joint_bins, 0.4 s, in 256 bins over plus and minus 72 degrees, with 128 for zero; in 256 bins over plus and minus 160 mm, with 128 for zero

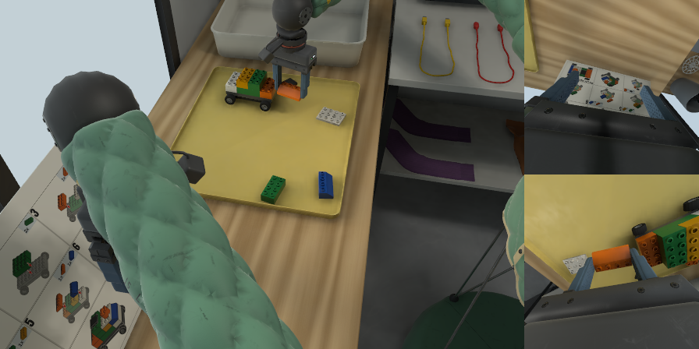R joints 120 60 -118 117 -78 82 -17, 675 -319 81, -1 0 -100, 94 -35 -1, 62. L joints 119 51 -99 96 109 -101 45, 774 321 288, 0 0 -100, 0 100 0, 110. Torso joints 451. Camera 539 631 780, 15 -67 -73, -98 -20 -3

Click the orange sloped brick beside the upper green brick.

126 128 132 123 129 132 70 117 128 128 128 128 128 128 128 255 129
